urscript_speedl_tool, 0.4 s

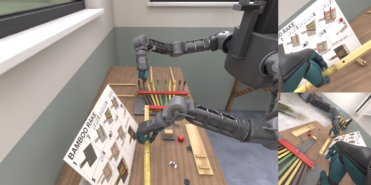R 30 468 880, 0 100 0, 5 0 -100, 25, tips 16 19 106, 16 75 108, 6 43 74, -10 40 66. L 32 566 502, -1 100 0, 100 1 -4, 15, tips 15 -31 124, 24 -61 125, 7 -61 125, -10 -43 56. Base. Camera 650, 0 54 84, 100 0 0

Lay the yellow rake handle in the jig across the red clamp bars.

speedl(in_tool([0.000, 0.000, 0.000, 0.00, 0.00, 0.00]), a=5) # right
rq_move(189) # right
set_thumb([0.000, 0.000, 0.000]) # right
set_index([0.000, 0.000, 0.000]) # right
set_middle([0.000, 0.000, 0.000]) # right
set_ring([0.000, 0.000, 0.000]) # right
speedl(in_tool([0.253, 0.112, -0.025, -0.01, 0.00, 0.00]), a=5) # left
rq_move(254) # left
set_thumb([0.000, 0.000, 0.000]) # left
set_index([0.000, 0.000, 0.000]) # left
set_middle([0.000, 0.000, 0.000]) # left
set_ring([0.000, 0.000, 0.000]) # left
set_base([0.000, 0.000, 0.000])
